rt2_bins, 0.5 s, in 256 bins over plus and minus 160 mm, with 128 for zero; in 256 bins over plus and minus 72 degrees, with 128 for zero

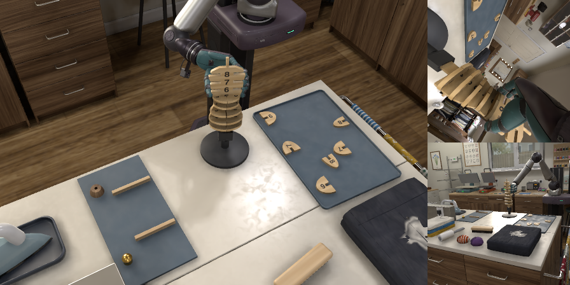R 450 -350 1120, 94 -34 -4, 34 94 -9, 74, tips 18 2 125, 21 91 128, 4 92 126, -12 91 121, -28 93 108. Base. Camera 1223 -823 1950, -57 32 -75, 48 88 1

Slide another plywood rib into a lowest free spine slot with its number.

0 93 152 129 130 128 124 0 127 117 126 128 141 124 128 140 127 127 140 128 128 135 124 128 128 128
